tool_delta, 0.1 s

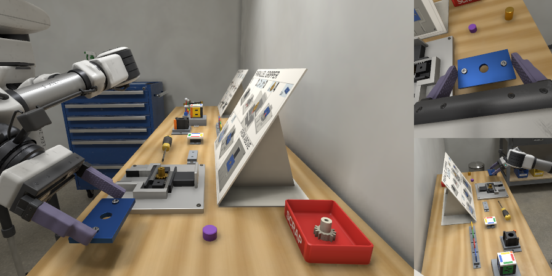R -159 200 308, 81 58 -2, -2 -1 -100, 99. Base. Camera 1065, 0 28 96, 100 1 0

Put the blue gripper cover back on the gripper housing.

R524458494500500500490 B500500500
